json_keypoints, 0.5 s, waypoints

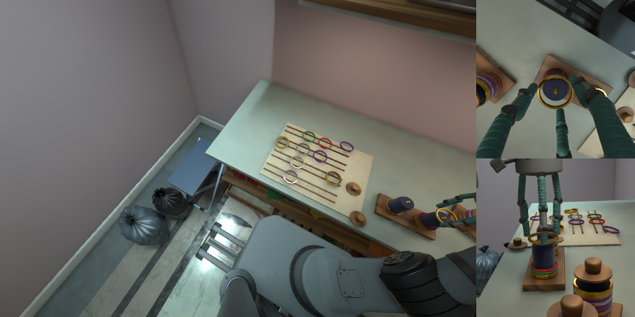R 478 -393 130, -1 0 -100, -94 35 1, 67. Base. Camera -3 201 790, 43 24 -87, 49 -87 0
{"arm": {"points": [479.5, -393.4, 250.1, 518.8, -408.2, 129.6, 437.5, -377.6, 130.7]}, "base": [0.0, 0.0, 0.000]}

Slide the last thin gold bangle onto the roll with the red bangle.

{"arm": {"points": [481.1, -391.4, 186.6, 518.1, -406.3, 65.9, 439.7, -376.7, 67.3]}, "base": [0.0, -0.1, 0.000]}
